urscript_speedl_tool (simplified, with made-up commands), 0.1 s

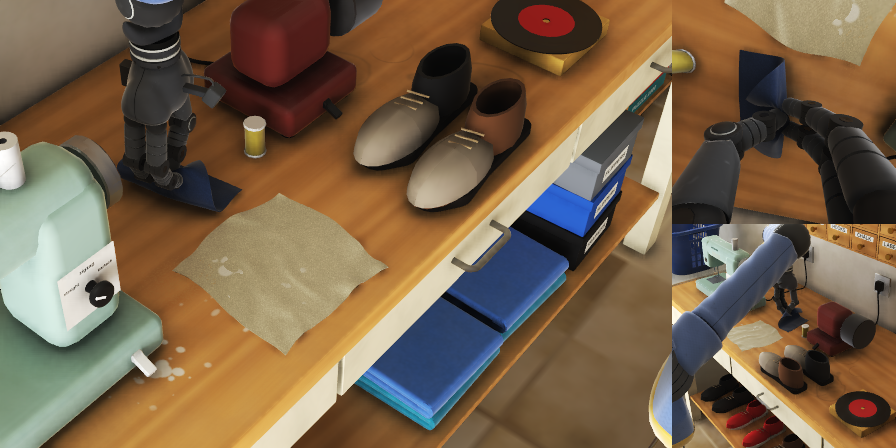R -185 965 1084, 0 100 0, -40 0 -92, 0, tips 0 -8 177, 15 7 178, -15 7 178. Camera 1028, 2 70 72, 100 -3 0

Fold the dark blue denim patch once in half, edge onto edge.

speedl(in_tool([0.003, -0.004, 0.015, 0.00, 0.00, 0.00]), a=5)
rq_move(255)
set_thumb([0.000, 0.000, 0.000])
set_index([0.000, 0.000, 0.000])
set_middle([0.000, 0.000, 0.000])
